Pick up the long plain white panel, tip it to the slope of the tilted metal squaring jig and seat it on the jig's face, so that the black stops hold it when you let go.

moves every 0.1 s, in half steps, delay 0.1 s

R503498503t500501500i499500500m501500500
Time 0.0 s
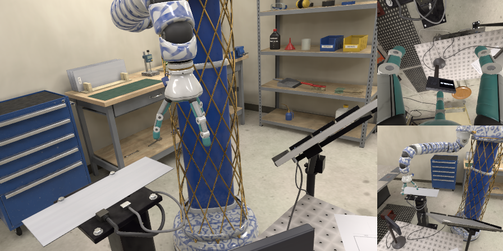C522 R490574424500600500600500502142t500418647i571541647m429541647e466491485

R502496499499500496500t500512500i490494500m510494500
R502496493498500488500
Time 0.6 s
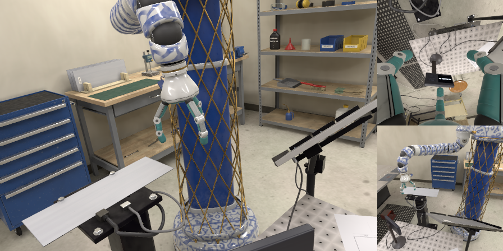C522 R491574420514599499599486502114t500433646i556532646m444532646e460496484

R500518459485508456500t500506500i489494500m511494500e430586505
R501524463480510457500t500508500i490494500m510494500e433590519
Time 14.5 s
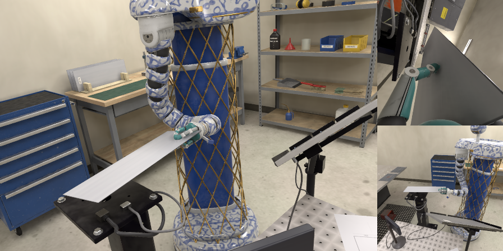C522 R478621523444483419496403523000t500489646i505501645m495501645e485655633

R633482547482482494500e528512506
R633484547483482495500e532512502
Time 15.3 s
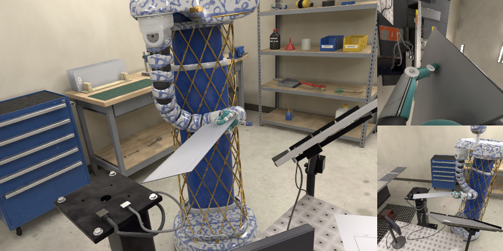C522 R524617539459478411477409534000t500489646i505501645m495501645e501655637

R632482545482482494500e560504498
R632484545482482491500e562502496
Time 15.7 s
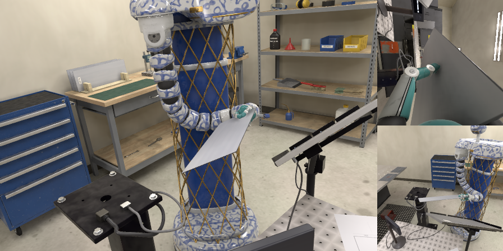C522 R547614547467473409468413537000t500489646i505501645m495501645e512655639

R631484543484480493500e567494497
R631484543482480491500
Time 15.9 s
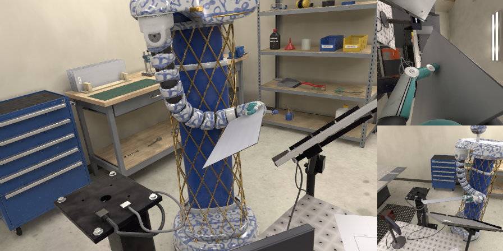C522 R558613551471471409463415538000t500489646i505501645m495501645e519653639

R631484543484480493500t500528481
R625484543484480493500
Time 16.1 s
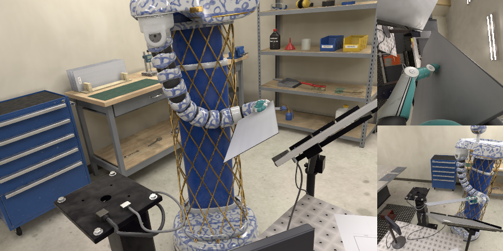C522 R570612555475469408458418539000t500489646i505501645m495501645e525652640

R617484539484482493500
R598486531485484494500
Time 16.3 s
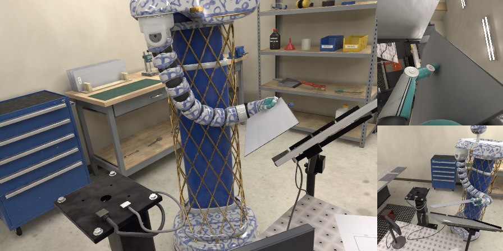C522 R581611559479467408454421539000t500489646i505501645m495501645e532650641

R581488524486488496500
R557492516489490499500
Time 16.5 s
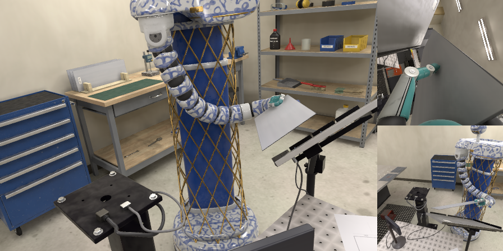C522 R589610562482464408450423540000t500489646i505501645m495501645e538648641

R537492511492494499500
R519494505
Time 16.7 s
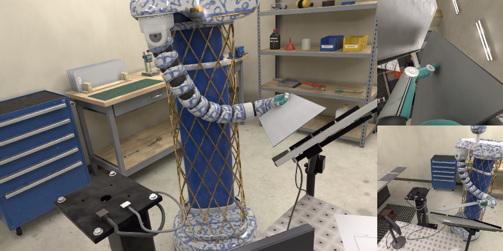C522 R594609563484463408448424540000t500489646i505501645m495501645e542647641

hold
hold
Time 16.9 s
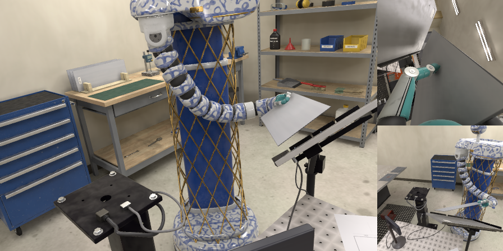C522 R596609564484463408447425539000t500489646i505501645m495501645e543646642

R500496500491498502500
R500496500490498503500
hold
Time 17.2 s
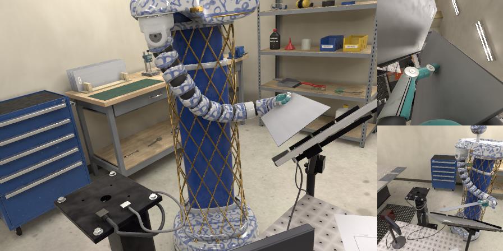C522 R596609564484463408447425539000t500489646i505501645m495501645e543646642

R499498498490500503500
hold
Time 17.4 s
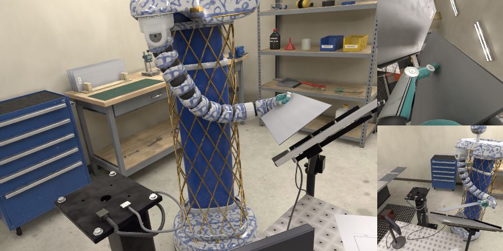C522 R596609564485462409447425540000t500489646i505501645m495501645e543647641

hold
R500502497i470483471
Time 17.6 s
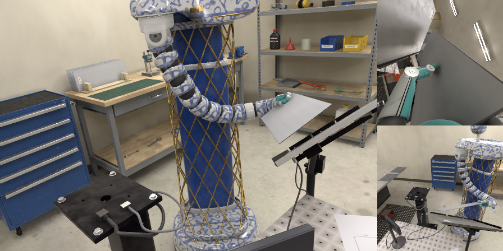C522 R596609563485461409448425541000t500489646i505501645m495501645e543647641

R501510492492502499500
R503522485490502498500
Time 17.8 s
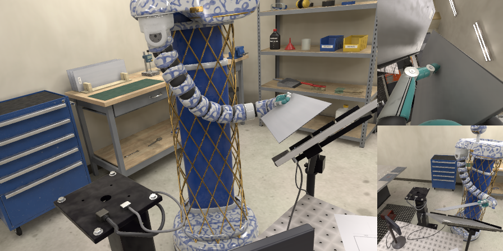C522 R596609563485461409448425541000t500489646i505501645m495501645e543647641

R504532476492502496500
R506540472492500493500
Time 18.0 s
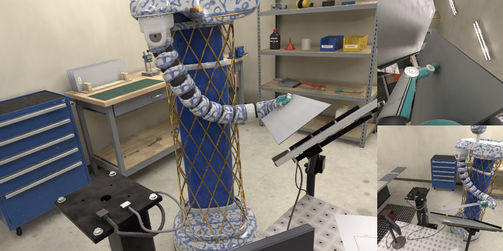C522 R596611562484460410447426542000t500489646i505501645m495501645e544647640

R506542469492500491500
R506536467492496484500
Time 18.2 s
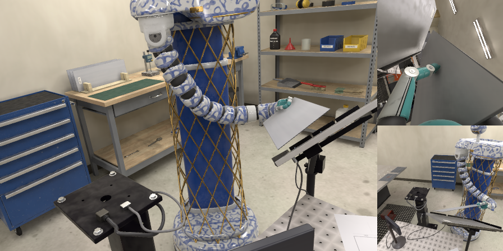C522 R597615560483460410446427542000t500489646i505501645m495501645e545648638

R505528465493490475500
R506518469493486469500
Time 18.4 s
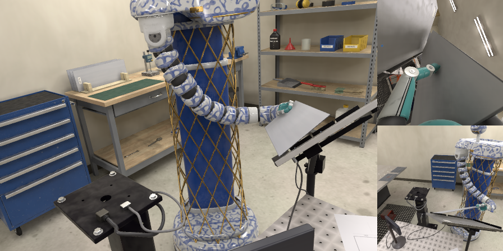C522 R597618557481460410442430543000t500489646i505501645m495501645e546648635

R507508471495482465500t500527482i468483470m531483470
R509502472495482463500
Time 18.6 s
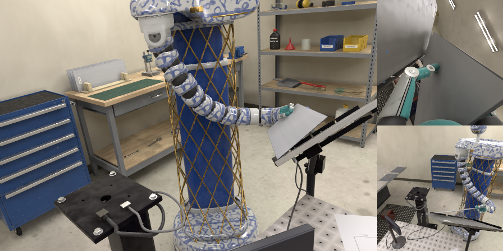C522 R598620554481460410435437542000t500490645i505501645m495502645e547648633

R508498475495482463500
R508496475495482463500
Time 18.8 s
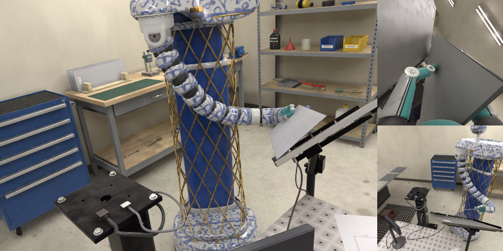C522 R599621552481462410426445539000t500490645i505501645m496502645e549648632

R507496474495482463500
R507494471496482460500
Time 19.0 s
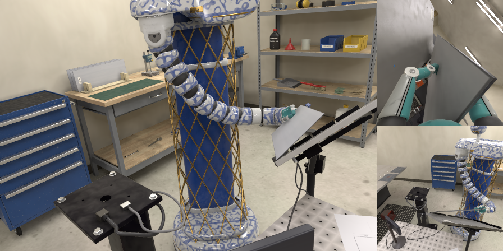C522 R599621550480463409419454536000t500490645i505501645m496503645e550647631

R506494469496482460500e503492482
R507492464494482461500
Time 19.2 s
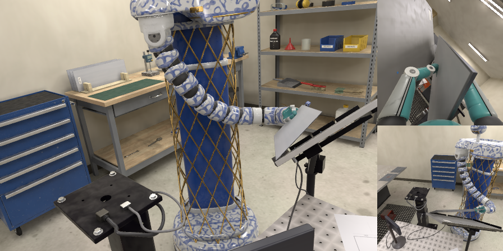C522 R600621548480464409412465533000t500490645i506500645m497503645e551646630

R507494458495482463500
R507494455493484462500m528480471
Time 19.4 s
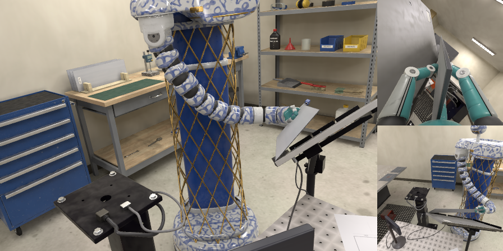C522 R601620545480466408407476529000t500490645i506500645m498504645e552645628

R505498455491484464500
R505504465489486465500
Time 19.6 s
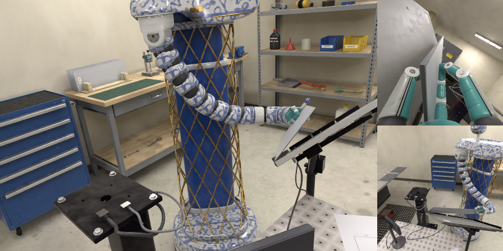C522 R602620541480466408404487525000t500490645i506499646m498504644e553644626

R504512476489488470500
R506520488491490479500t500527481m526479472
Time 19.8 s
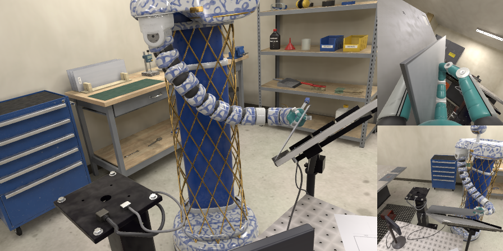C522 R602620537480465408402499522000t500490646i507499646m499504644e553644623

R506524495491494489500e504510489
R506522501495496497500
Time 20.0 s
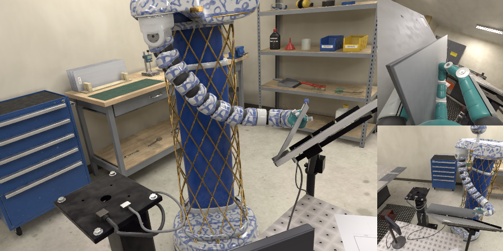C522 R603622536480464409402507519000t500489646i507499646m499504644e554645621

R505514503499498498500m525479473
R505498503
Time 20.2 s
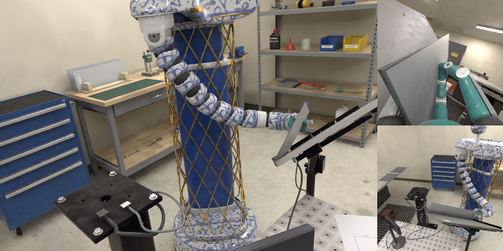C522 R603626536481462409402507517000t500489646i507499646m499504644e553647621

R504488502499500496500
Ri466486469m524479474e509490505
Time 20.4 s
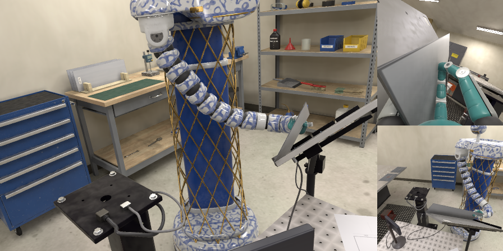C522 R603628536482462409402506517000t500489646i507498646m499504644e553647620

Re506494508
Rt501528481e505500509
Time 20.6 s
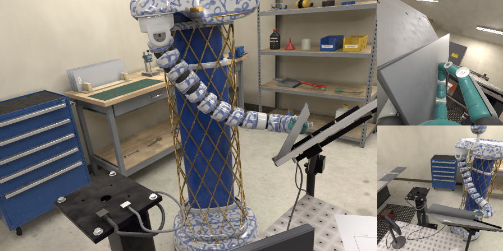C522 R604627536482462409402507517000t500489646i507499646m499504644e554646619

R500496500502500499500t501528481m524478474
Rt501528481e502508509
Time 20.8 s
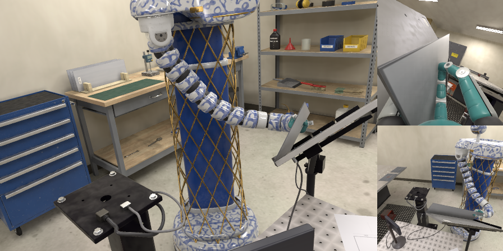C522 R604626537481462409402508517000t500489646i507499646m499504644e554645619

R500498500503500500500t501528481
Rt501528480m523478474e499510508
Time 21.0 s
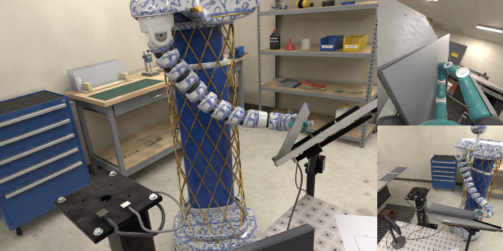C522 R604626537481462409402508517000t500489646i507499646m499504644e555645619

Rt501528480e499510508
Rt501528480m523477474e499510508
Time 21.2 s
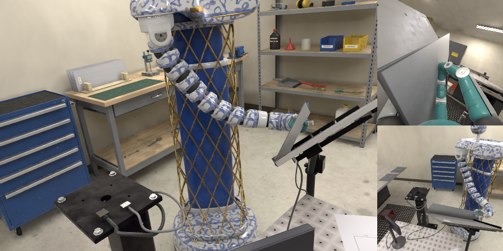C522 R604626537481463409402508517000t500489646i507499646m499504644e554645619

Rt501528480e499510508
Rt501528480
R497498500502498499500t501529480
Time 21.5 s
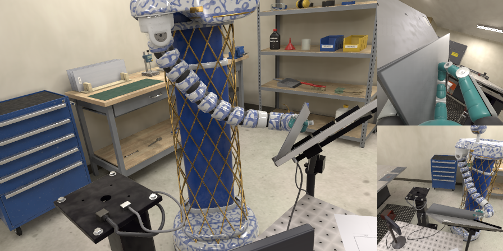C522 R604626537481463409402507517000t500489646i507498646m499504644e554645619

R496502498502500499500t501515491i481492487m513489489
R491506495t500500499i499500500m501500500
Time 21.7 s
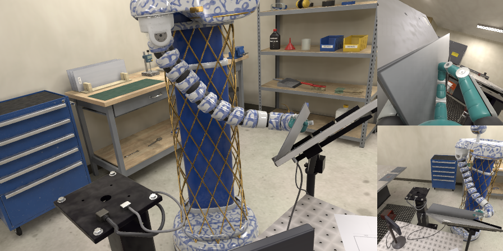C522 R604626537481463409402507517000t500489646i507498646m499504644e554645619

R492508493501502502500t500498500i502501500m498501500
R495506494503502503500t500497500i503503500m496502500
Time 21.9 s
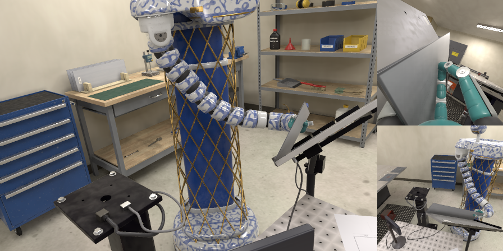C522 R603627536481464409402507518002t500487646i509498646m499505645e554645619

R504504502505500509500t500500499i500501499m499500499
R516506513510496515500t500499500i501502500m498500500
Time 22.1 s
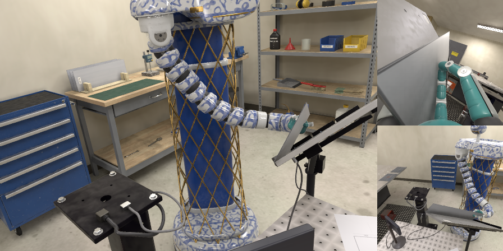C522 R603628536481464409402506518006t500485647i510500646m497506644e554646619

R524508530517492525500t500489500i511509501m486506502
R528508541522488531500t500486500i511510501m485506502
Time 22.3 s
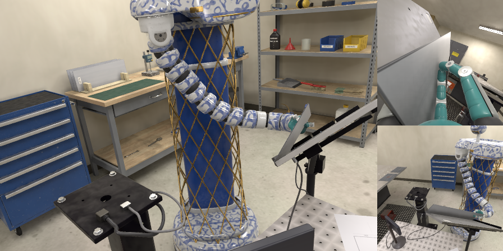C522 R605628537483466407402500517007t500484646i511501646m496506644e553646619

R531508547526486533500t500487500i509509501m483506502
R532508546526486535500t500489499i506507500m488504501
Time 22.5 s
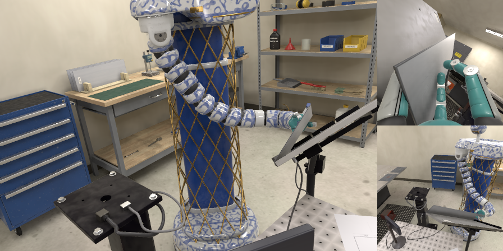C522 R608629541490472405401490514028t500473646i519508647m485511646e551647621

R537506542526488533500m494502500
R542506536526490533500m498501500
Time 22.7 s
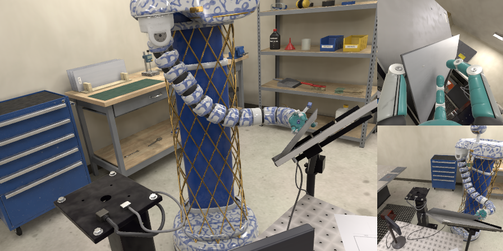C522 R611630545496479402403479509041t500466646i522512647m478513646e549647624

R540502524524492530500t500501500
R532500510520494525500t500502500
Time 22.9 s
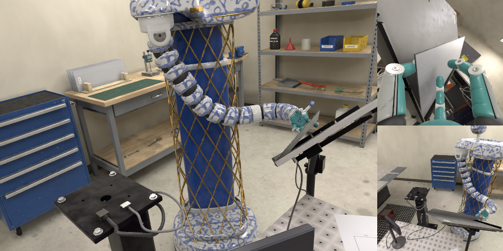C522 R615631548500487401405469504044t500464646i523513646m477514646e549646627

R524498504514496517500t500504500
R523500512508498509500t500504500
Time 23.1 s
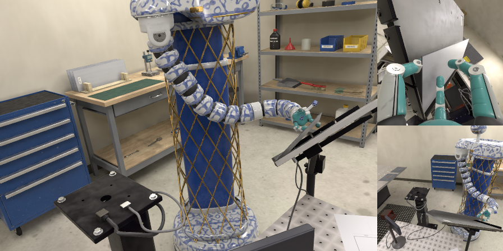C522 R617631548502493400408462501043t500465646i523513646m477514646e550644628

R525504521t500505500
R525508524
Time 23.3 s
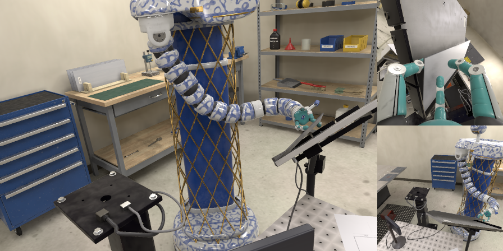C522 R620631549503495400409459499042t500467646i523513646m477514646e552643629

R519510520t500504500
R513508516t500504500
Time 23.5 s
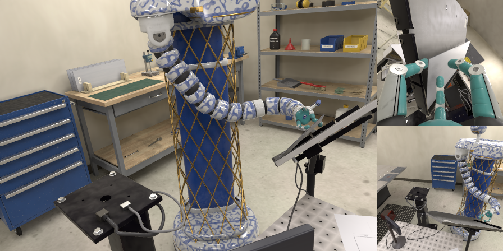C522 R622632551503495400409459499041t500468646i523513646m477514646e554641631

R509506514
R507506515
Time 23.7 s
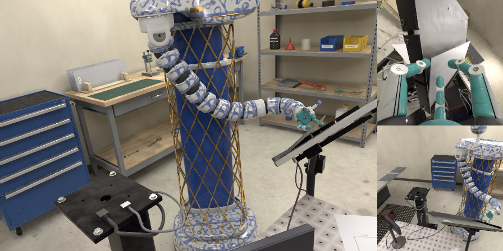C522 R623633552503495400409459499040t500469647i523513646m477514646e555641632

R503502523t500503500
R499496534t500502500
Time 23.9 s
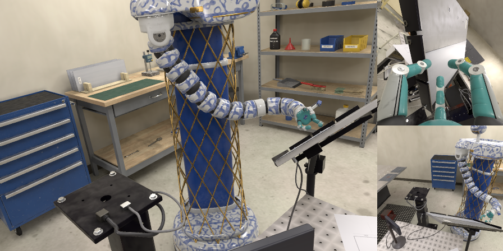C522 R624634554503495400409459499039t500471647i523513646m477514646e556641633

R488480549
R471460560e473502530
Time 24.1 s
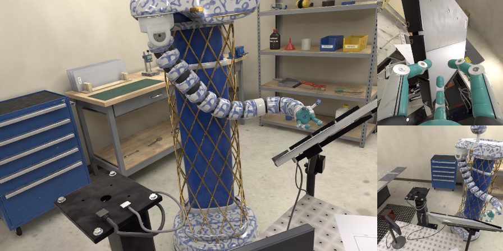C522 R623633557503495400409459499038t500473647i523513646m477514646e556640635

R457442568e462504533
R451434573e462502539
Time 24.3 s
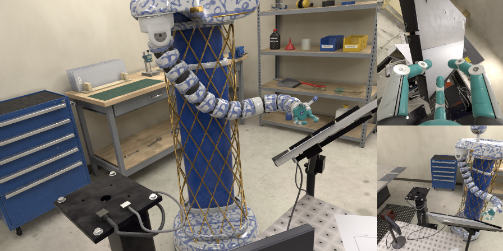C522 R621629562504496400409459498038t500473647i523513646m477514646e554641638

R452438567e466500541
R459450557e476498537
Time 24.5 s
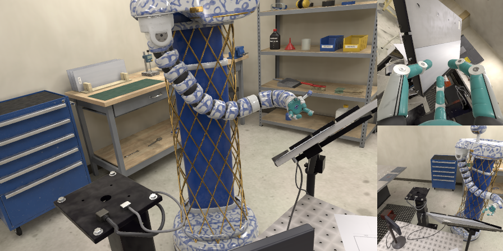C522 R616624569504496400409459498038t500473647i523513646m477514646e550641640

R472462538
R486480521
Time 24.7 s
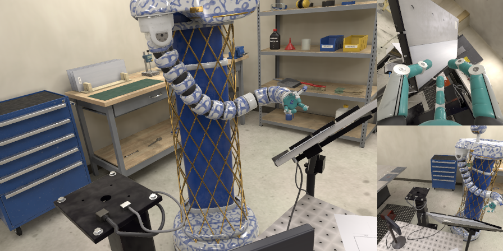C522 R613619573504496400409459498038t500473647i523513646m477514646e547641644

hold
R498498501
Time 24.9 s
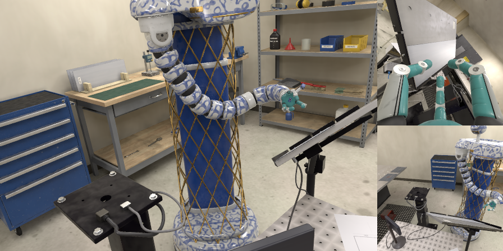C522 R612618575504496400409459498038t500473647i523513646m477514646e546641645

hold
hold
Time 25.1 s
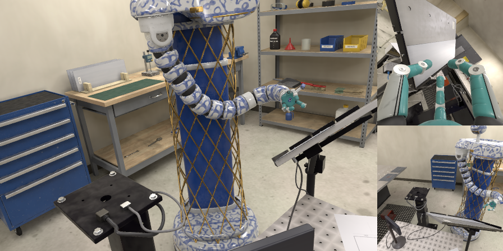C522 R612618575503495400409459499038t500473647i523513646m477514646e547641645

hold
hold
